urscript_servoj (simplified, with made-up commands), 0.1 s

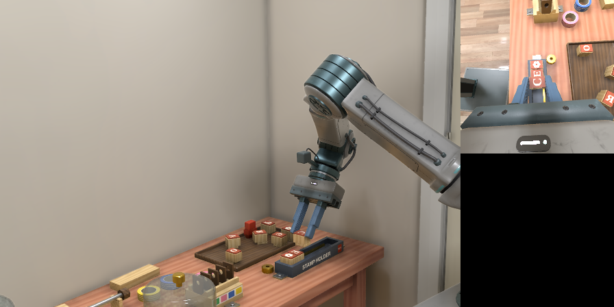R joints -25 53 -56 103 70 89 23, 543 15 82, -8 59 -80, 99 14 0, 30. Torso joints 480. Camera -575 1154 686, 74 -62 -25, -65 -76 -3
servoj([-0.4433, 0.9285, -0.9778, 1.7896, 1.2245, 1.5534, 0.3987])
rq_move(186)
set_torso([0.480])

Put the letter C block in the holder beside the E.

servoj([-0.4522, 0.9331, -0.9902, 1.7987, 1.2369, 1.5538, 0.4014])
rq_move(253)
